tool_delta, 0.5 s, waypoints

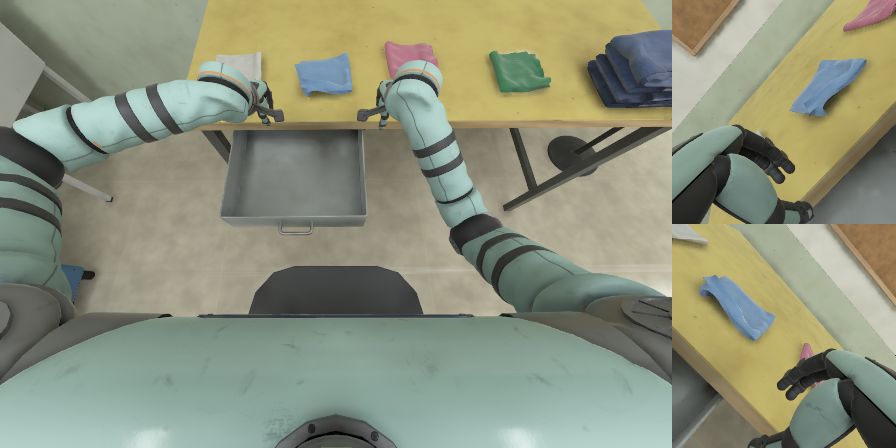R 112 441 437, 0 99 14, 0 -14 99, 50, tips 13 8 105, 18 71 105, 3 71 106. L -169 440 436, 0 99 14, 0 14 -99, 30, tips 13 -18 105, 18 -61 105, 3 -61 105. Base. Head 0 63. Camera 1323, 0 95 32, 100 0 0

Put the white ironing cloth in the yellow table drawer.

R501500500500500500501t500500500i500500500m500500500 L499500500500500500501t500501500m499500500 B548614499 E500499
